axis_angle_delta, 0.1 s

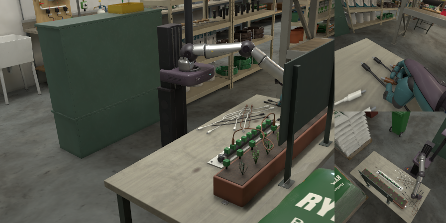R 524 315 -1, -41 -11 -91, -26 96 0, 6, tips 19 32 106, 18 62 108, 6 43 75, -10 40 66, -22 39 60. Base. Camera 1404 -1677 845, -63 68 -38, 75 66 -6

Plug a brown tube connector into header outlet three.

position: -0.1 0.0 0.0; rotation: 0.66 0.75 -0.05 0.2; gripper: 0.7; thumb: -0.4 -0.1 0.2; index: -0.1 0.0 0.0; middle: 0.0 0.0 0.0; ring: 0.0 0.0 0.0; little: 0.1 0.0 0.0
base: 0.0 0.0 0.0
